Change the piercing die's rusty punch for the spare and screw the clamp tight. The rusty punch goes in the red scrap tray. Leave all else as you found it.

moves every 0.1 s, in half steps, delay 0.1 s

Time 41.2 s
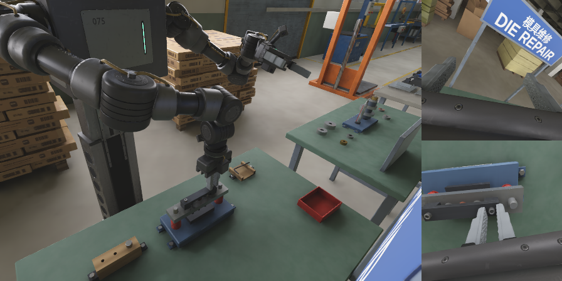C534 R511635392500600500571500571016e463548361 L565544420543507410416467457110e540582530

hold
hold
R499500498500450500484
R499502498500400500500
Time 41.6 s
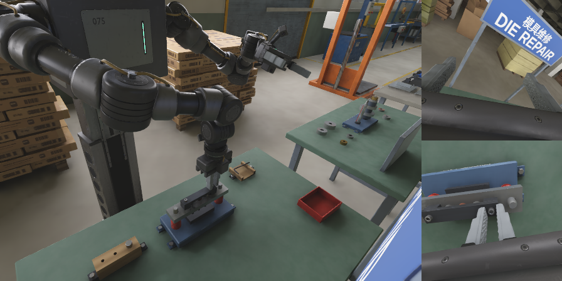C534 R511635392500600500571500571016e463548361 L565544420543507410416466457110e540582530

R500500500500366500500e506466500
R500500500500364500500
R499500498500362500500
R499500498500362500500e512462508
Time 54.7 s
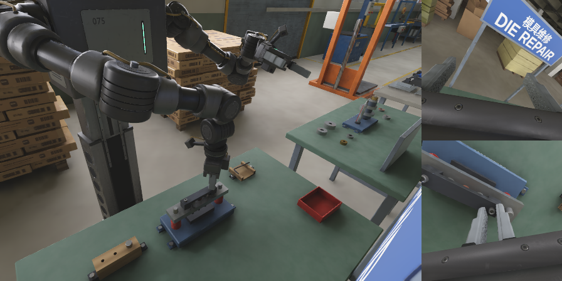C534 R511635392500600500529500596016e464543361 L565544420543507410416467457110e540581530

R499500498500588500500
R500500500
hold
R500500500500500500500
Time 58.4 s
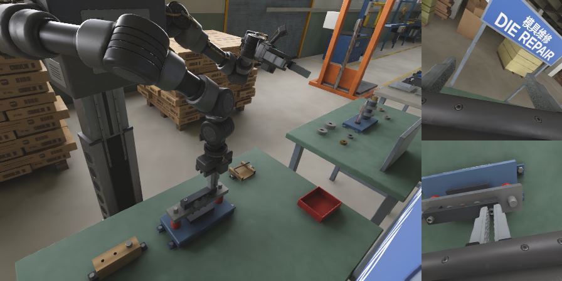C534 R511635392500600500572500569008e468526367 L565544420543507410416467457110e540581530

hold
hold
hold
hold
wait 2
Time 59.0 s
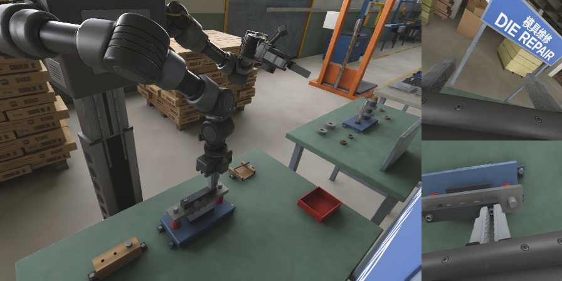C534 R511635392500600500572500570008e468526368 L565544420543507410416466457110e540581530

R500496500500550500510
R500498500500600500507
R500498500500632500500
R497500500500636500500
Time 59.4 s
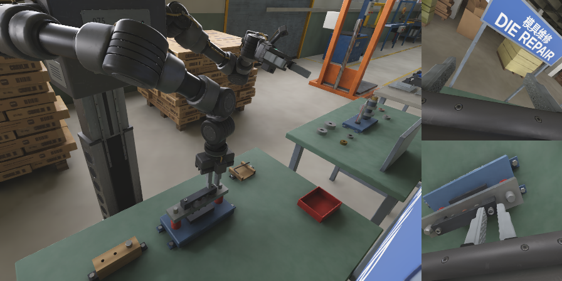C534 R511634392500600500593500536018e468528366 L565544420543507410416466457110e540581530

R498500501500636500500
R500500500500638500500
R500500500500638500500
R500500500500636500500
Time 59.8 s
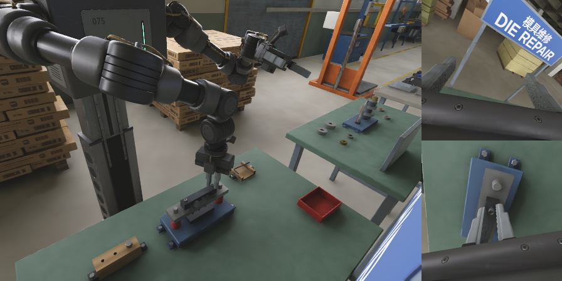C534 R511634392500600500587500450015e466535363 L565544420543507410416467457110e540581530

R497500500500636500500
R499500498500636500500e497528497
R500500500500636500500e496518498
R500500500500636500500e501502502
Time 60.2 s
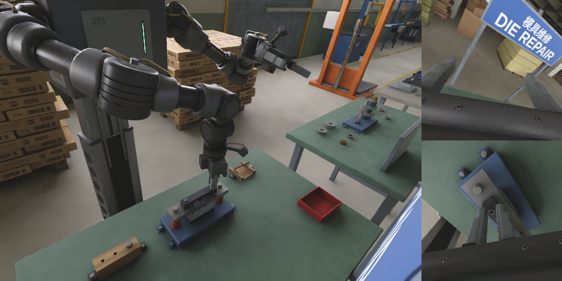C534 R511634392500600500515500401015e464542361 L565544420543507410416467457110e540581530

R498500501500636500500e501496502
R500500500500636500500e501500502
R498500501500636500500e501502502
R500500500500636500500e501502502
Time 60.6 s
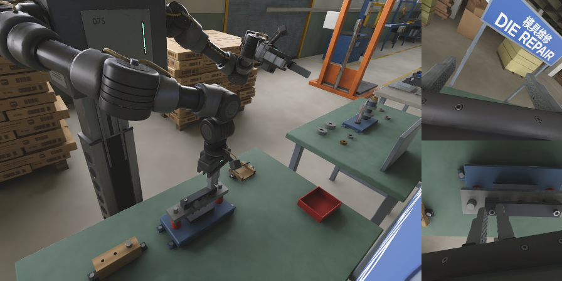C534 R511634392500600500432500427015e464542361 L565544420543507410416466457110e540581530

R499500498500636500500e500500500
R500500500500638500500e503498503
R498500501500636500500e501496502
R500500500500630500500e501500502
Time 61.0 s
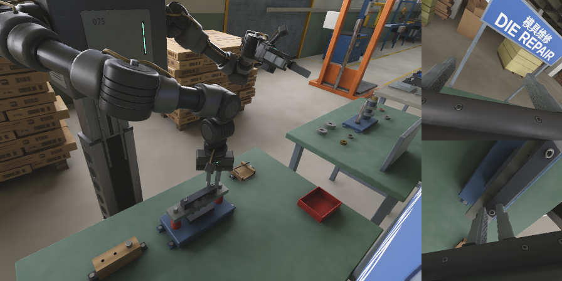C534 R511634392500600500400500507015e464542361 L565544420543507410416466457110e540581530

R500498500502588499500
hold
R498500501500508500500
hold
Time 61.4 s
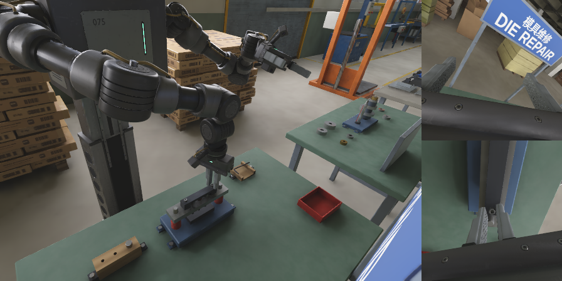C534 R511634392501600500416500554015e464543361 L565544420543507410416467457110e540581530

R500500500
hold
R499500498500474500485
R499502498500426500500
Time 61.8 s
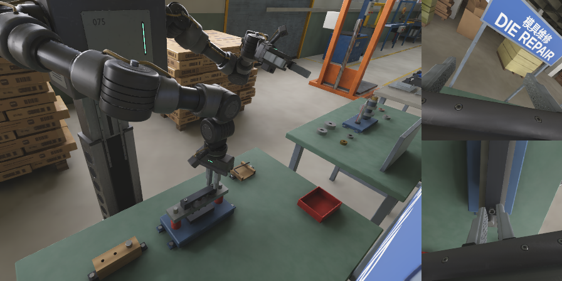C534 R511634392500600500415500553015e464543361 L565544420543507410416466457110e540581530

R500502500500384500500e509470508
R500502500500368500500
R500502500500364500500
R500502500500362500500e512460514
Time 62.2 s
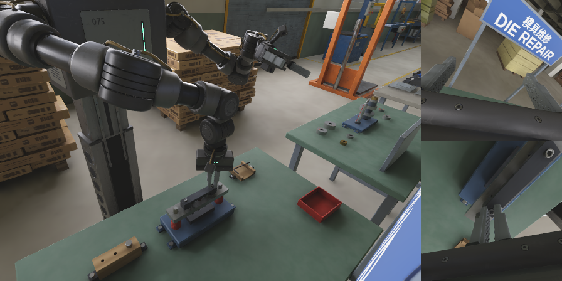C534 R511634392500600500401500484009e465538362 L565544420543507410416467457110e540581530

R500502500500362500500
R500500500500362500500e506470513
R500500500500362500500e505490506
R500500500500362500500e503496503
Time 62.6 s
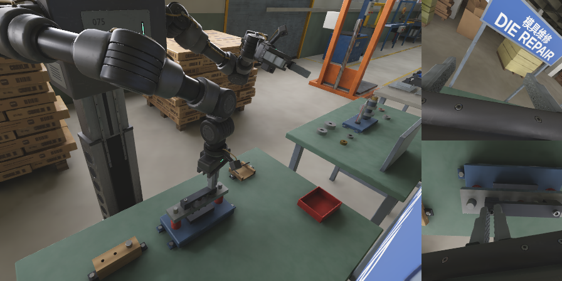C534 R511634392500600500451500413008e467531364 L565544420543507410416467457110e540581530

R500500500500362500500e503498503
R500500500500362500500e501502502
R500500500500364500500e498500501
R500500500500364500500e500502500
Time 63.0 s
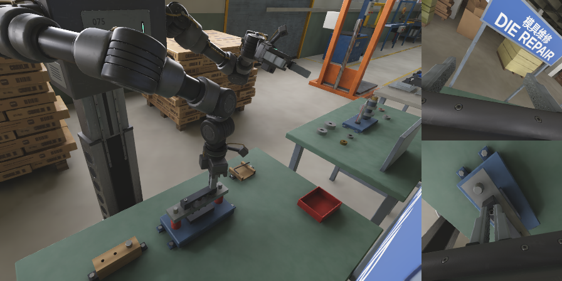C534 R511634392500600500538500407008e467531365 L565544420543507410416466457110e540581530

R500500500502362499500e499496498
R500500500502362499500e502496499
R500498500500362500500e500500500
R500498500500362500500
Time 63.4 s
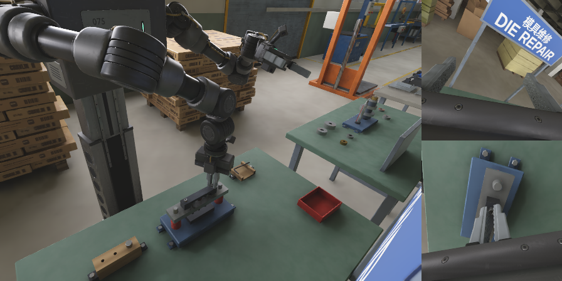C534 R511634392500600500596500471008e467530365 L565544420543507410416467457110e540581530

R500498500500362500500
R500496500500362500500
R500496500500390500500
R500498500500440500500
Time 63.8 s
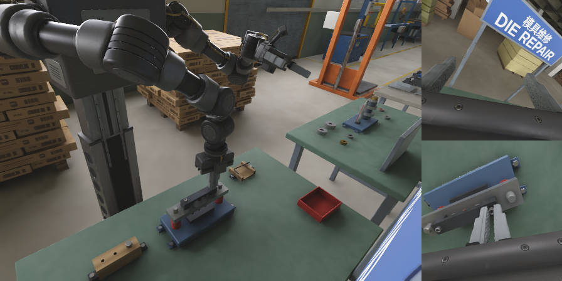C534 R511634392500600500582500557008e468526367 L565544420543507410416467457110e540581530

R500500500500480500500
hold
R499500498
hold
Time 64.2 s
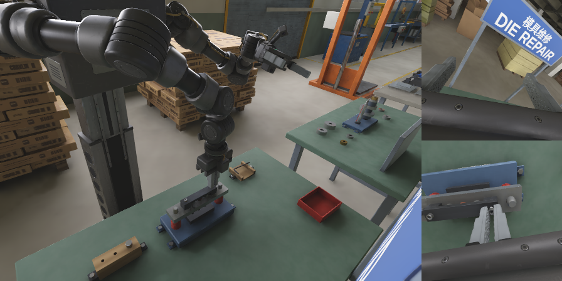C534 R511634392500600500571500570009e469524369 L565544420543507410416466457110e540581530

hold
R500500500500500500510
hold
hold
hold
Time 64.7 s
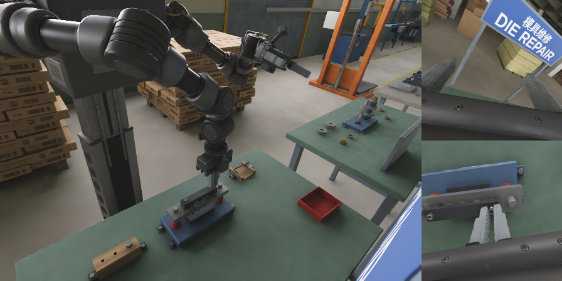C534 R511634392500600500571500570012e469524368 L565544420543507410416466457110e540581530

hold
hold
R500496500500526500500
R499492498500572500500
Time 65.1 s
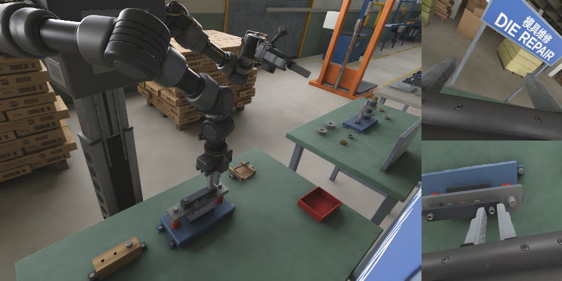C534 R511634392500600500572500570018e469524368 L565544420543507410416467457110e540581530

R491490492500612500500
R477488483500630500500
R458490467500632500500
R440494452500632500500
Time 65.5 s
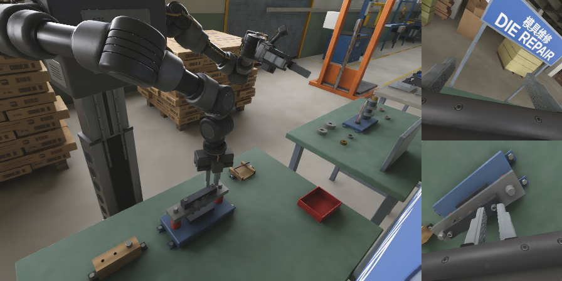C534 R509632391500600500598500517018e466527363 L565544420543507410416466457110e540581530

R427500444500632500500
R425504441500632500500
R434508448500634500500
R453516464500632500500
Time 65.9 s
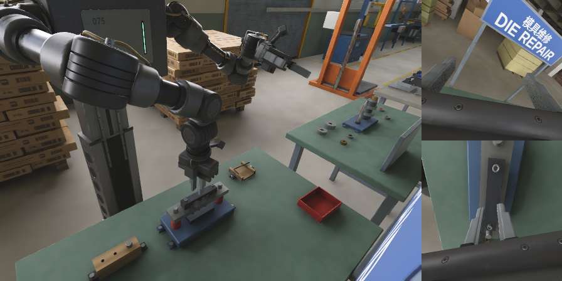C534 R497632381500600500577500436018e456532347 L565544420543507410416467457110e540581530

R473518481501632502500
R489516494501632502500
R497510497500632500500e496522498
R500506500498632501500e503508503
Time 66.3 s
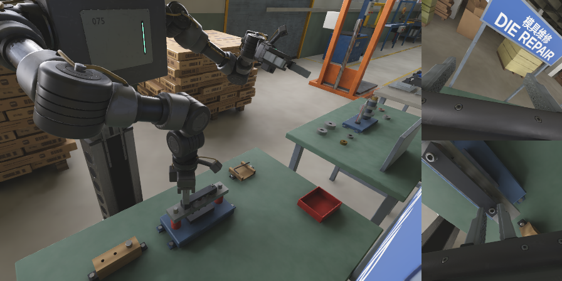C534 R490634376500600501501501400018e449540339 L565544420543507410416467457110e540581530

R500502500498632501500e501498502
R500500500500632500500e501500502
R500498500500634500500e500500500
R500500500500634500500e500498500
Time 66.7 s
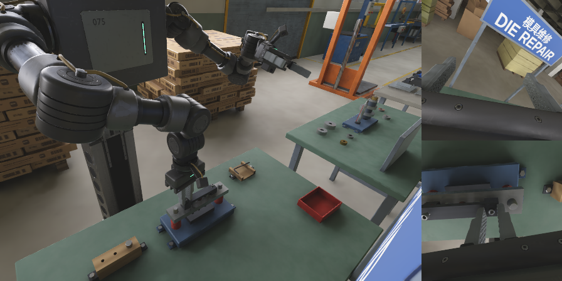C534 R490635376500600500425500434018e449541340 L565544420543507410416467457110e540581530

R498500501500632500500
R500500500500632500500e500498500
R500500500500632500500
R500500500500632500500e505488503
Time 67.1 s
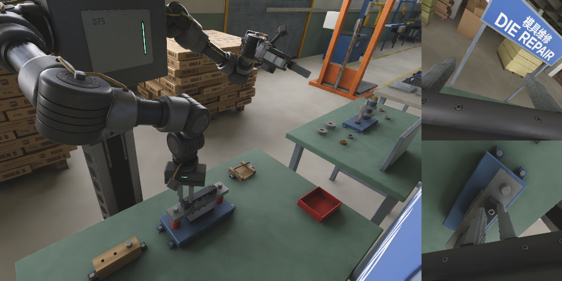C534 R490635376500600500401500515018e449542339 L565544420543507410416467457110e540581530

R498500501500634500500
R500498500500632500500e499496498
R500500500502632499500e499504498
R499500498500630500500e500498500
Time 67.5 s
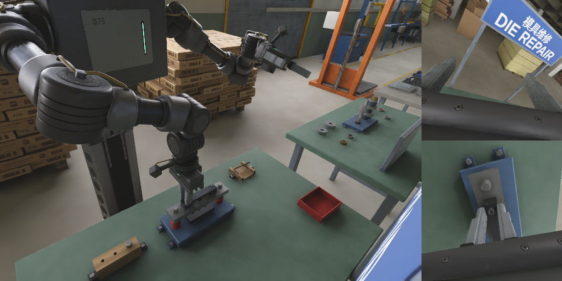C534 R490635376500600500447500585018e449542340 L565544420543507410416466457110e540581530

R497500500501630502500e500500500
R500500500501634502500
R500500500500606500500
R500500500500562500500e496510498
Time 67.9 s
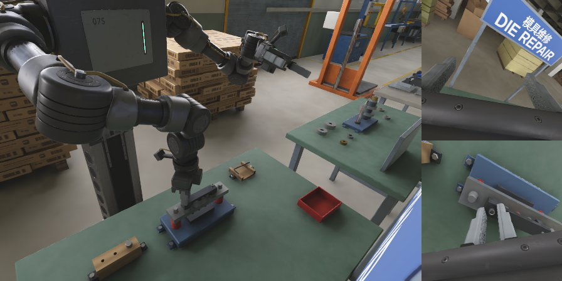C534 R490635376500600500530500596018e449542339 L565544420543507410416467457110e540581530

hold
hold
hold
R500500500500452500481
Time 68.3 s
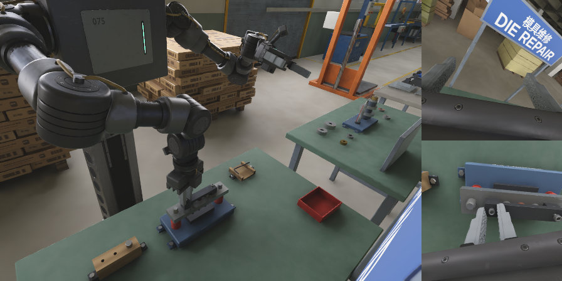C534 R490635376500600500554500584018e448543339 L565544420543507410416467457110e540581530

R502500499500404500500
R502500499500372500500e508472503
R500500500500366500500
R500500500500368500500e511464506
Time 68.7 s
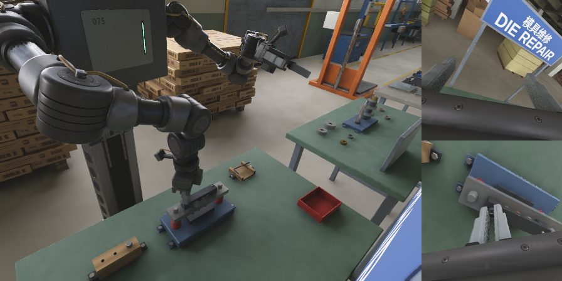C534 R491635376500600500508500600009e449541340 L565544420543507410416466457110e540581530

R499500498500368500500
R499500498500368500500
R499500498499368498500e512464511
R499500498499368498500
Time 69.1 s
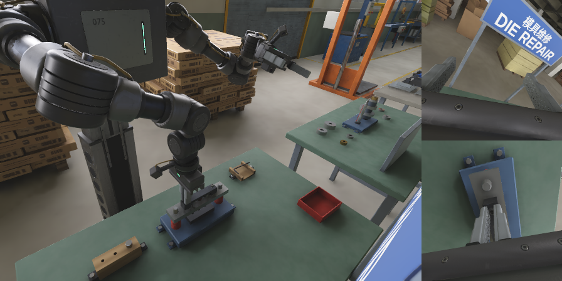C534 R490635376500600500429499571008e451535341 L565544420543507410416467457110e540581530

R500500497499368498500
R500500497500368500500
R500500497500366500500e514464517
R500500497500368500500e510476512
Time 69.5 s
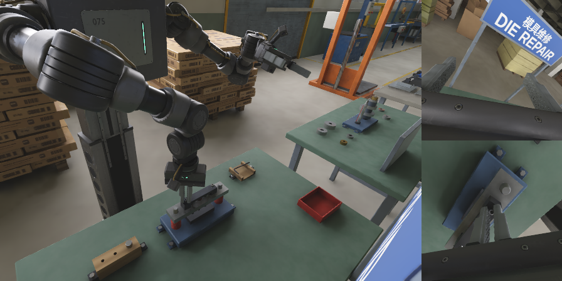C534 R490635376500600500400500493008e453529343 L565544420543507410416467457110e540581530

R500498497499368498500e508486512
R502498499499366498500e500502500
R502498499499366498500
R502498499500366500500e501500502
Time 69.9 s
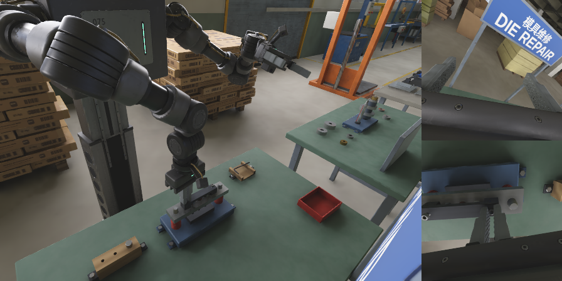C534 R490635376500600500441500419008e455525345 L565544420543507410416466457110e540581530

R502498499500368500500e501498502
R502498499500368500500e499504498
R502498499500368497500e497498497
R500498500500368497500e499496498
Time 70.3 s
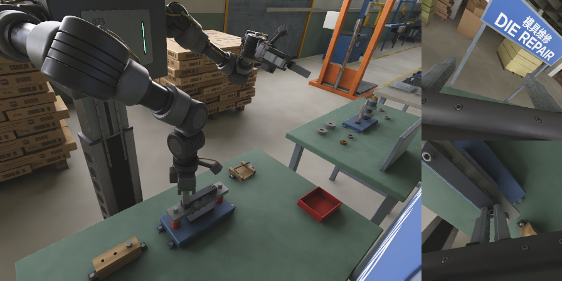C534 R490635376499600500523500403008e455525345 L565544420543507410416466457110e540581530

R500498500502368499500e497502497
R500498500500366500500
R500498500500368500500e500500500
R501498502499366498500
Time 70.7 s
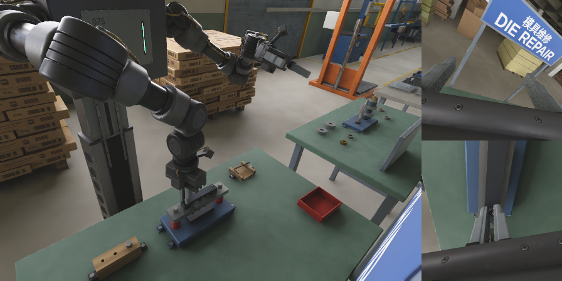C534 R490635376500600500589500454008e455525345 L565544420543507410416466457110e540581530

R501498502500368500500
R500498500500366500500
R500498500500374500500
R500498500500416500500
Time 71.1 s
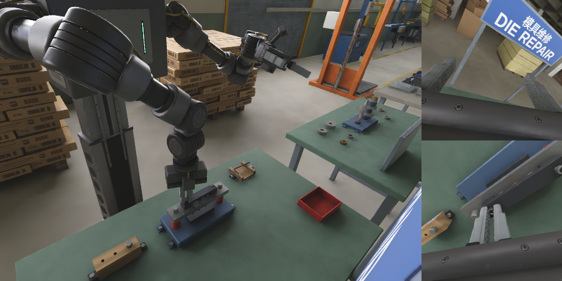C534 R490635376500600500592500539008e456522347 L565544420543507410416467457110e540581530

R500498500500460500500
hold
hold
hold
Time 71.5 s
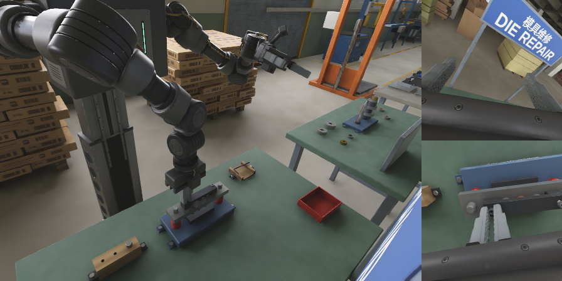C534 R491635376500600500571500570008e458520349 L565544420543507410416466457110e540581530

R500498500500550500510
R500498500500598500508
R500500500500628500500
R497502500500632500500
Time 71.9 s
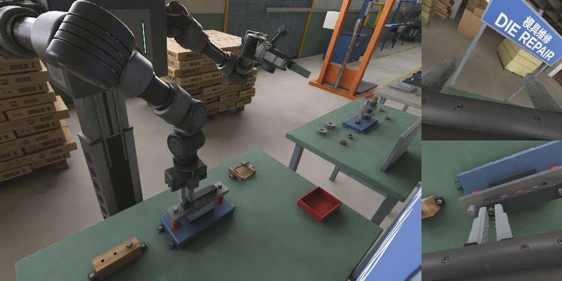C534 R491635376500600500588500548018e457522348 L565544420543507410416466457110e540581530

R498502501500632500500
R500500500500634500500
R500500500500632500500
R500500500500632500500
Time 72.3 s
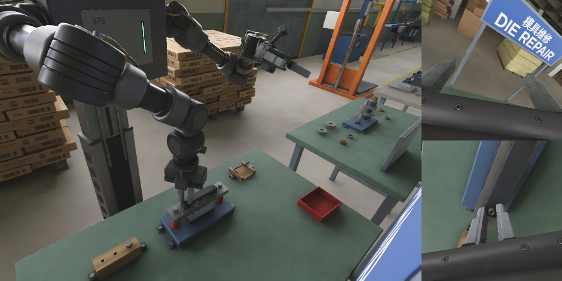C534 R490635376500600500593500464016e454528344 L565544420543507410416467457110e540581530

R498500501500632500500e492528491
R500500500500632500500
R500500500500632500500
R500500500500634500500
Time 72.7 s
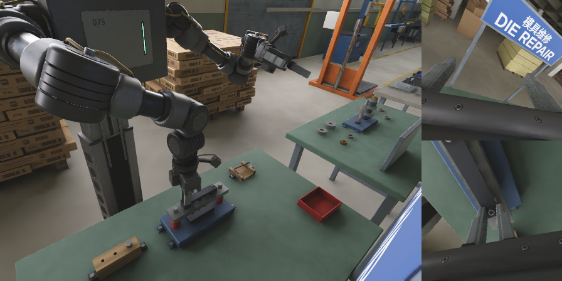C534 R490635376500600500534500406016e451534341 L565544420543507410416467457110e540581530

R497500500500632500500
R499500498500632500500
R499500498500632500500e492524497
R500500500500632500500e503504503
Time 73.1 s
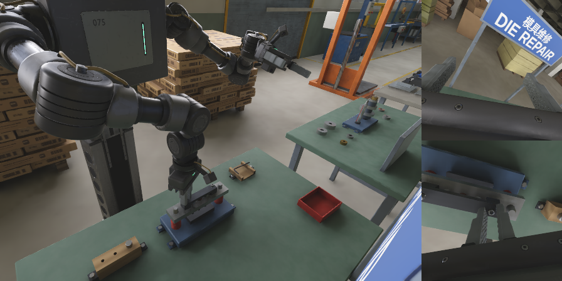C534 R490635376500600500450500413016e449540339 L565544420543507410416467457110e541581530

R500500500500632500500e501498502
R500500503501632502500e501496502
R500500500501632502500e501502502
R500500500500634500500e501498502
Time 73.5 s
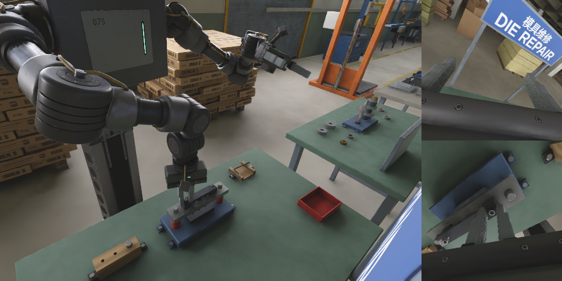C534 R491635376500600500402500481016e449541339 L565544420543507410416466457110e540581530

R499500498500634500500e500504500
R500498500500632500500e500496500
R498500501500632500500e500502500
R498500501500632500500e500498500
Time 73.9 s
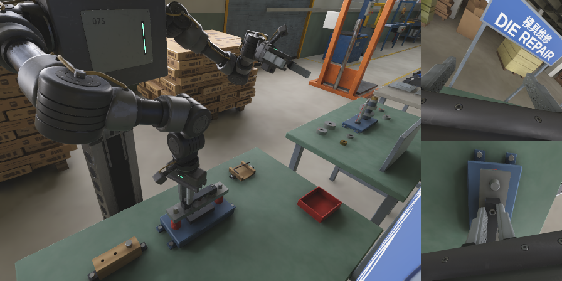C534 R491635376500600500423500563016e449541339 L565544420543507410416467457110e540581530

R498500501500632500500e500502500
R499500498501634502500
R500500500500632500500e497514500
R500500500500624500500e500502500
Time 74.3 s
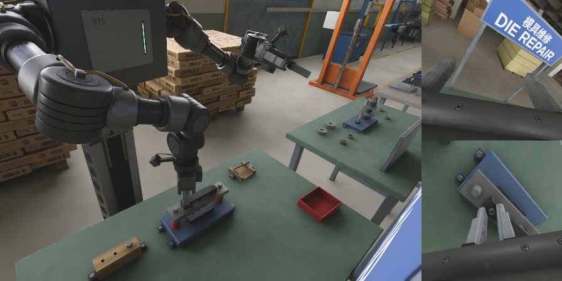C534 R490635376500600500498500600016e449542339 L565544420543507410416466457110e540581530

R500498500500584500500
R500500500
R500500500500510500500
hold
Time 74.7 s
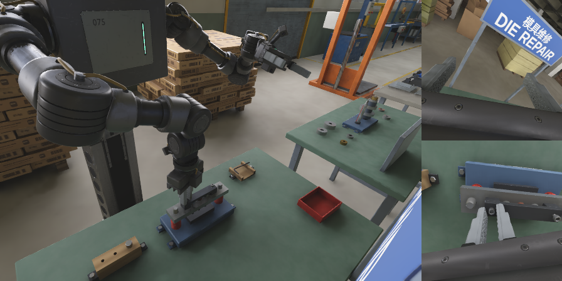C534 R490635376500600500554500584016e448542339 L565544420543507410416467457110e540581530

R500500500500500500500
R500500500500472500484
R500500500500428500500
R500500500500388500500e510470505
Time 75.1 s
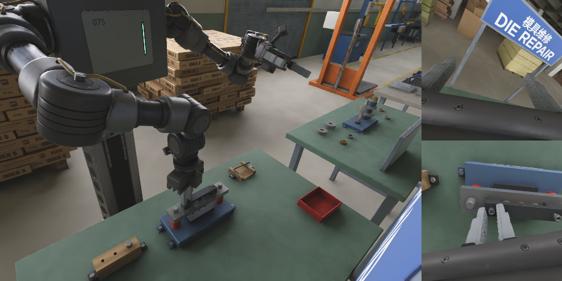C534 R491635376500600500551500586016e449543340 L565544420543507410416467457110e540581530

R499498498500372500500
R499498498500368500500
R499498498500368500500e512470508
R499498498500366500500
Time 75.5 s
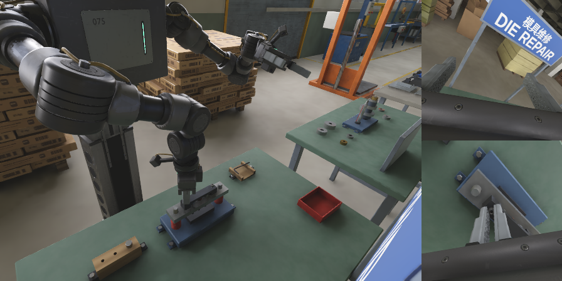C534 R491635376500600500476500597009e450537340 L565544420543507410416466457110e540581530

R499498498500368500500
R499498498499368498500e510464512
R499498498499368498500
R500498497499366498500
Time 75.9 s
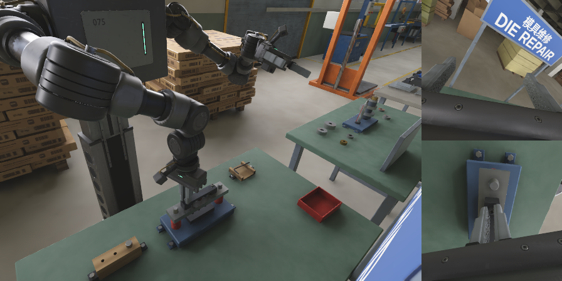C534 R490635376500600501411500545009e452532342 L565544420543507410416467457110e540581530

R500498497498368501500e517464520
R500498497499368498500e509476511
R500498497499368498500e505484506
R500498497499368498500e499500498
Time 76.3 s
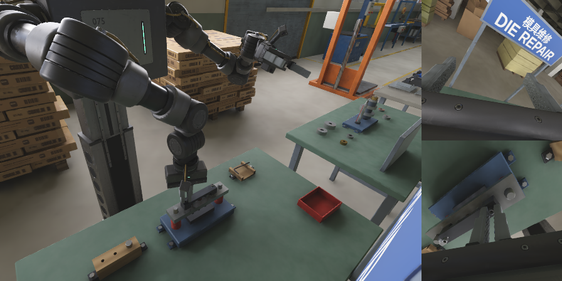C534 R490635376500600500408500461009e455526345 L565544420543507410416467457110e540581530

R500498497500366500500
R500498497500368500500e499502498
R502498499500368500500
R502498499499368498500e500502500
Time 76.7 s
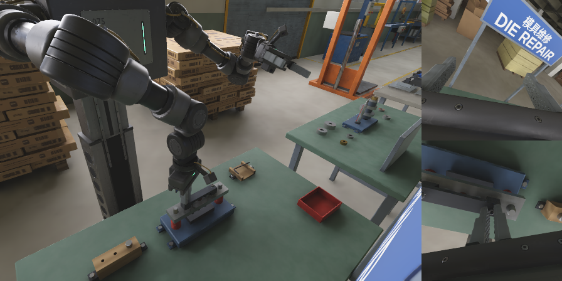C534 R490635376500600501470500405009e455525345 L565544420543507410416466457110e540581530

R502498499499368498500e500502500
R502498499500368497500
R500498500500366500500e498500494
R500498500500368500500
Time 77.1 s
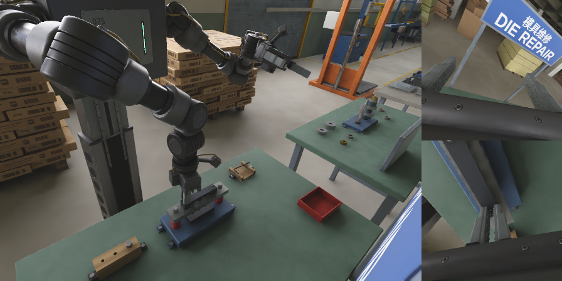C534 R490635376500600500553500416009e455525345 L565544420543507410416466457110e540581530

R500498500500370500500e499502498
R500498500500368500500e501496502
R500498500500366500500e499504498
R500498500500366500500
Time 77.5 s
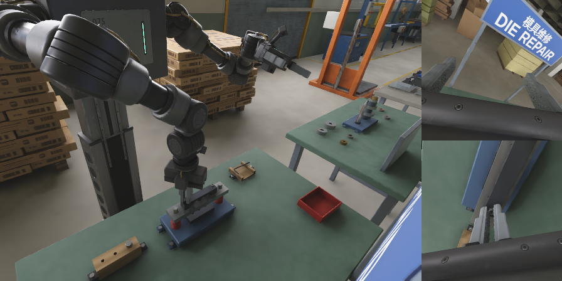C534 R490635376500600500599500485009e455525345 L565544420543507410416466457110e540581530

R500498500500368500500
R500498500500394500500
R500498500500440500500
hold
